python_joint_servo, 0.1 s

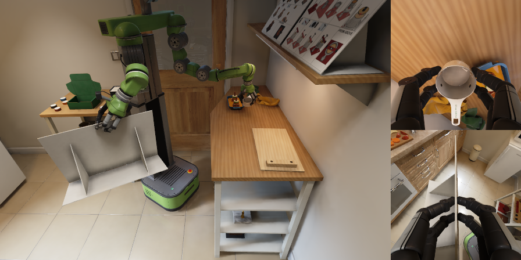R joints 37 17 92 5 78 141 -87, 363 -625 1236, -44 -53 -73, -87 45 20, 0, tips 18 -6 145, 18 8 146, -18 8 146, -18 -5 146. L joints 16 5 57 43 35 -127 28, 545 378 973, -1 19 -98, -100 -3 0, 54, tips 19 35 146, 18 -35 146, -18 -36 146, -18 36 146. Torso joints 808. Base. Camera 1091 -955 1662, -52 66 -55, 81 59 -5
right.servo_j([0.645, 0.302, 1.613, 0.087, 1.367, 2.465, -1.524])
right.gripper.move(0.000)
right.move_thumb(0.018, -0.006, 0.145)
right.move_index(0.018, 0.008, 0.146)
right.move_middle(-0.018, 0.008, 0.146)
right.move_ring(-0.018, -0.005, 0.146)
left.servo_j([0.283, 0.079, 0.996, 0.751, 0.603, -2.218, 0.496])
left.gripper.move(0.054)
left.move_thumb(0.019, 0.035, 0.146)
left.move_index(0.018, -0.035, 0.146)
left.move_middle(-0.018, -0.036, 0.146)
left.move_ring(-0.018, 0.036, 0.146)
torso.move(0.808)
base.move(0.000, 0.000, 0.000)

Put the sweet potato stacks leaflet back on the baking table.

right.servo_j([0.645, 0.303, 1.615, 0.085, 1.364, 2.467, -1.525])
right.move_thumb(0.018, 0.007, 0.139)
right.move_index(0.019, -0.016, 0.132)
right.move_middle(-0.018, -0.015, 0.133)
right.move_ring(-0.017, 0.013, 0.137)
left.servo_j([0.313, 0.190, 0.946, 0.630, 0.730, -2.185, 0.551])
left.gripper.move(0.039)
left.move_thumb(0.018, 0.022, 0.144)
left.move_index(0.018, -0.018, 0.142)
left.move_middle(-0.018, -0.017, 0.142)
left.move_ring(-0.018, 0.017, 0.142)
